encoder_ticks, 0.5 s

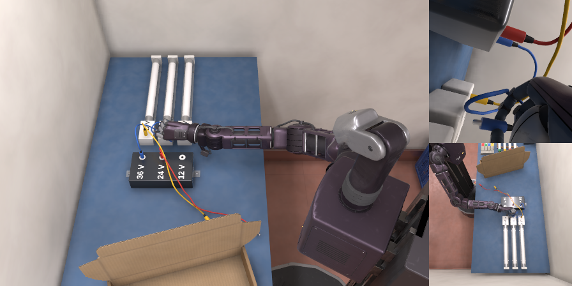R joints 36 29 -45 73 -39 -15 20, 687 -176 81, 86 -37 -35, 48 83 28, 2, tips 14 28 91, 18 47 92, 5 38 53, -8 36 47, -18 35 42. Torso joints 654. Base. Camera 74 487 1211, 31 -50 -81, -86 -51 -1
2458,2376,1537,2874,1605,1878,2276,2,14,28,91,18,47,92,5,38,53,-8,36,47,-18,35,42,654,0,0,2048

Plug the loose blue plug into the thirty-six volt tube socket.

2441,2322,1604,2816,1521,1924,2283,0,15,37,86,17,39,88,5,38,52,-8,36,47,-18,34,43,654,0,0,2048
